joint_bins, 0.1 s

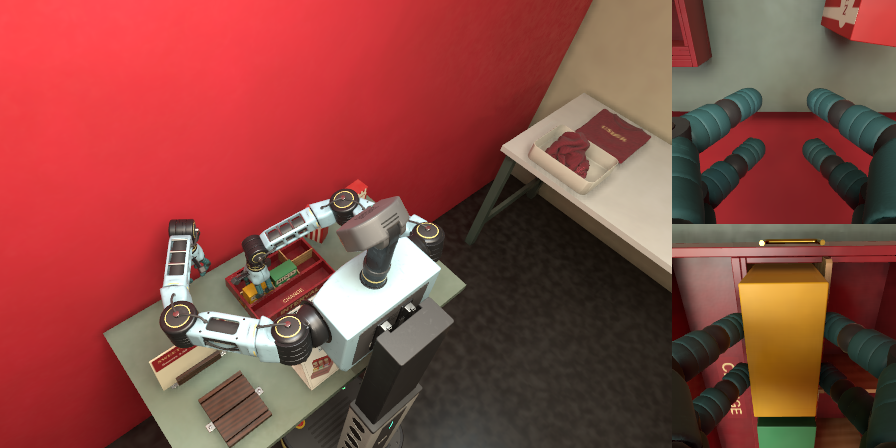R joints 80 -7 -106 68 -95 73 -103, 430 102 87, 0 0 -100, 100 0 0, 39, tips 19 -27 130, 19 28 131, -19 28 131, -19 -27 131. L joints 77 44 -81 79 -99 88 124, 551 261 176, 0 0 -100, 1 100 0, 26, tips 19 21 131, 19 -21 131, -19 -20 131, -19 21 131. Torso joints 818. Base. Camera -325 562 1548, 43 -45 -78, -64 -76 9

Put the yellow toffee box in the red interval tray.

128 128 128 128 128 128 128 95 128 125 128 128 132 128 128 132 128 128 124 128 128 128 128 128 128 128 128 59 128 128 128 128 128 128 128 128 128 128 128 128 128 128 128 128
